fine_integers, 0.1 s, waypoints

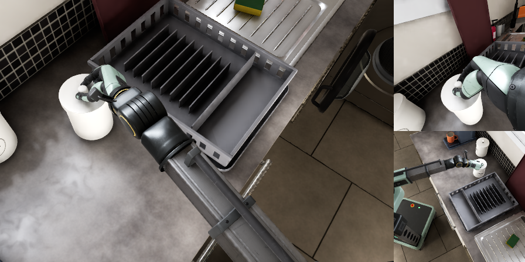R 516 -691 1057, 73 -22 -65, -28 -96 1, 7, tips 17 32 124, 16 63 125, 7 45 63, -10 43 56. Camera 401 -184 1754, -16 -47 -87, -98 16 9
51613,-69091,105710,27187,-3833,12481,661,1727,3217,12396,1588,6288,12458,666,4469,6265,-997,4280,5613

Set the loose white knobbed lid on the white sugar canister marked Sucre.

51679,-69069,104224,27264,-3814,12419,0,1537,3908,12207,1632,5584,12274,664,4472,6258,-996,4289,5615
